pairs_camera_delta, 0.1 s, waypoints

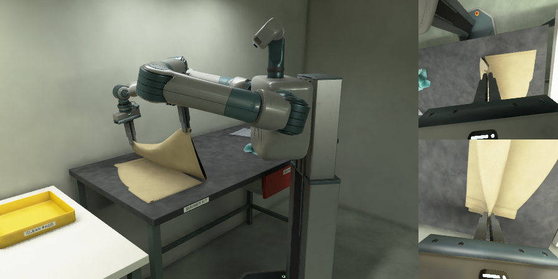R -389 13 1695, 13 92 36, -70 34 -63, 9. L -95 -44 1381, 12 93 36, -70 33 -63, 4. Base. Camera 1432, -2 -96 -27

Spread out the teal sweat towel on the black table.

R: position x=+1 y=-1 z=+0 rotation rx=-0.5 ry=-0.2 rz=+0.8 grip=-4 | L: position x=+2 y=-1 z=+0 rotation rx=-0.1 ry=-0.1 rz=+0.5 grip=-3 | base forward=+10 left=+9 turn_left=+0.0
